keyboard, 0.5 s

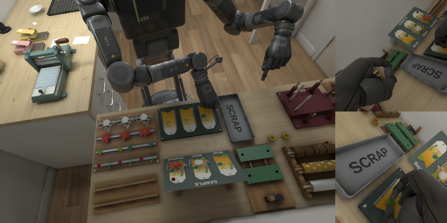R 125 716 446, 0 100 -1, 43 0 -90, 4, tips 17 33 107, 18 59 107, 6 44 68, -10 41 61, -21 40 55. L 358 586 515, -9 96 -26, 29 28 92, 0, tips 33 -78 94, 29 -110 122, 6 -40 64, -10 -38 59, -22 -38 55. Base. Camera 747, -8 86 50, 100 9 0

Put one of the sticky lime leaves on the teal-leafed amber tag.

R> d3 f8 w2 x2
